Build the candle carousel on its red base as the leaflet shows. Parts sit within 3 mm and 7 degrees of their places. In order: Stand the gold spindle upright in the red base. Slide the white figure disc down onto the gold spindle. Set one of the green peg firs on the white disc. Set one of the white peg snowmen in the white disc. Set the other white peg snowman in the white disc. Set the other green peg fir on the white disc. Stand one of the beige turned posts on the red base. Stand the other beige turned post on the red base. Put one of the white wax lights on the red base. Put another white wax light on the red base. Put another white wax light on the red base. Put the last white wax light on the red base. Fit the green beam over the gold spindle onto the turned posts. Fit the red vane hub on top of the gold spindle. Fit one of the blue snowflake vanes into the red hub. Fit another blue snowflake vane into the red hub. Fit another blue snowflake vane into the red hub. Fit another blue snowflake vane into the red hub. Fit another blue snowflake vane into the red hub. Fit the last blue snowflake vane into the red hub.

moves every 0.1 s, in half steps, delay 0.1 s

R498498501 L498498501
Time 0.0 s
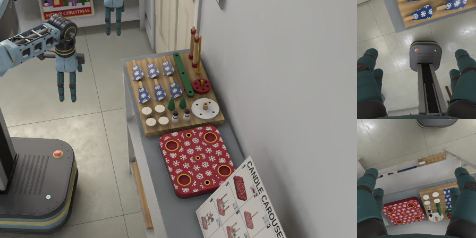C549 R424797541500600500503500600112t519434631i519566631m481566631r481434631e373733485 L453798624500600500498500400112t519566631i519434631m481434631r481566631e413756688

R498494501 L498494501
R497480500e501482502 L497480500e502482499
R497462500e501464502 L497462500e502464499
R496448501e501450502 L496450501e502450499
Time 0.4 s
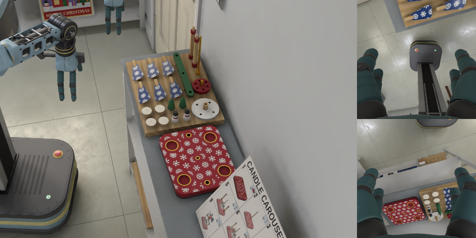C549 R425795541500600500502500600112t519434631i519566631m481566631r481434631e373732485 L453796624500600500498500400112t519566631i519434631m481434631r481566631e413755688

R496448501e503446500 L496448501e502448499
R497460502e504456502 L497460502e502458499
R498478501 L498476501
hold
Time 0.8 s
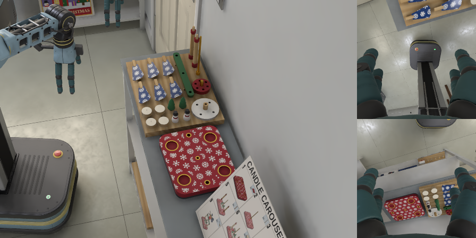C549 R424787541500600500503500600112t519434631i519566631m481566631r481434631e373724485 L453789624500600500498500400112t519566631i519434631m481434631r481566631e413747688

hold
hold
hold
R497498500
R501496494502506499500
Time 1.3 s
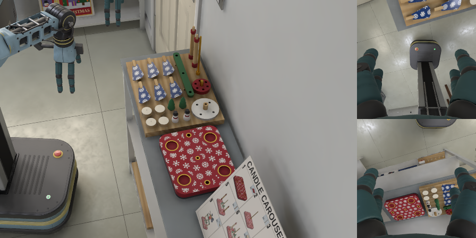C549 R424787541500600500503500600112t519434631i519566631m481566631r481434631e373723485 L453788624500600500498500400112t519566631i519434631m481434631r481566631e413746688

R506490481502518496500
R513484460507536492500
R517478440510556490500e456524468
R521476421517574490500e443538458
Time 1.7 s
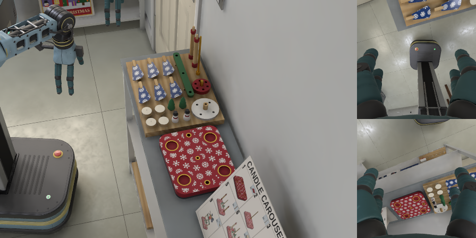C549 R426785538502600502515497599112t519434631i519566631m481566631r481434631e371724483 L453788624500600500498500400112t519566631i519434631m481434631r481566631e413746688

R520476410524588489500e437554453
R518484404532600493500e435578447
R516496408540606497500e444598449
R516510422548608504500e458618454 L498500501
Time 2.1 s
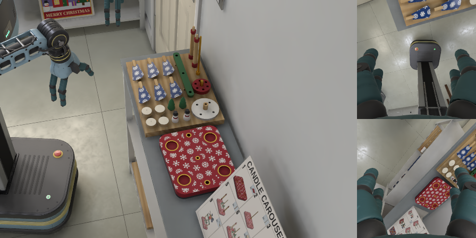C549 R430782523512598514561482577112t519434631i519566631m481566631r481434631e360733475 L453788624500600500498500400112t519566631i519434631m481434631r481566631e413745688

R521526449554606512500e479630463
R528538484557598522500e514638472
R538546524556586531500e546642488
R545546566552572539500e579630505
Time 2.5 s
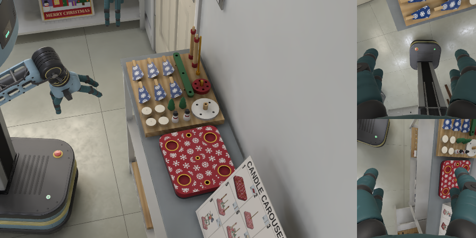C549 R434786515519592535594472521112t519434631i519566631m481566631r481434631e355755468 L453788624500600500498500400112t519566631i519434631m481434631r481566631e413745688

R550538603544558542500e605618523
R550524635533544543500e627590539
R544510655519534541500e642558555
R534500660503528538500e642524565
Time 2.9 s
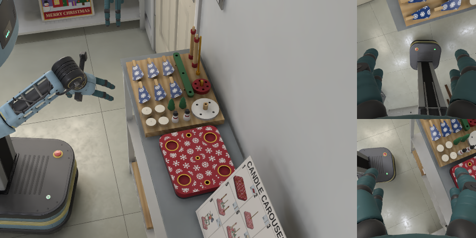C549 R443792531512585552599496484112t519434631i519566631m481566631r481434631e370775470 L453788624500600500498500400112t519566631i519434631m481434631r481566631e413745688

R523492656493522530500e634496571
R512488642483520523500e616478570
R503488623479518516500e602462571
R499490601477516510500e581458564
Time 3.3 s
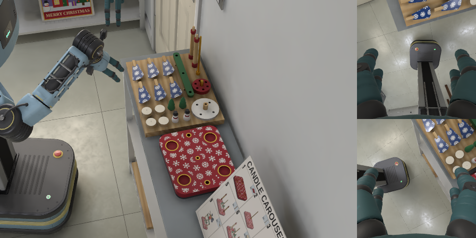C549 R447792557503588547595513471112t519434631i519566631m481566631r481434631e393777482 L453788624500600500498500400112t519566631i519434631m481434631r481566631e413745688

R496492578479514506500e561462554
R495494554484510502500e541470541
R496496531490506500500e525480526
Re511488512
